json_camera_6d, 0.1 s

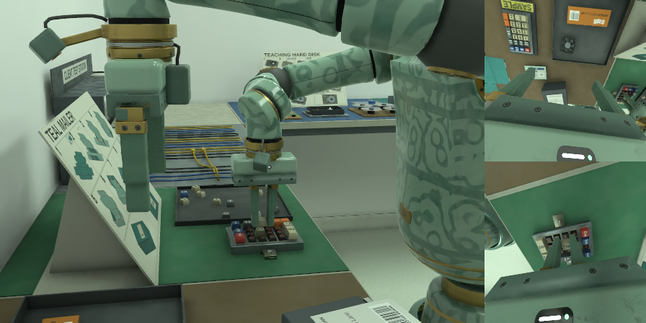R 37 106 904, 0 96 27, -99 4 -14, 17. L -96 17 501, 0 96 27, -3 -27 96, 110. Base. Camera 408, 0 -96 -27
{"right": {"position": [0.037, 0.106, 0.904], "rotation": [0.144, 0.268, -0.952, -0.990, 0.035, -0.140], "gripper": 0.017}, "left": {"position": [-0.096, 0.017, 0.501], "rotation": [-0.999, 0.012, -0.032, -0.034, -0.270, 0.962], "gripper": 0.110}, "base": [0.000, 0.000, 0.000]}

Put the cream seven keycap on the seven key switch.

{"right": {"position": [0.038, 0.110, 0.902], "rotation": [0.145, 0.265, -0.953, -0.989, 0.034, -0.141], "gripper": 0.012}, "left": {"position": [-0.096, 0.017, 0.502], "rotation": [-0.999, 0.012, -0.032, -0.034, -0.271, 0.962], "gripper": 0.110}, "base": [0.000, 0.000, 0.000]}
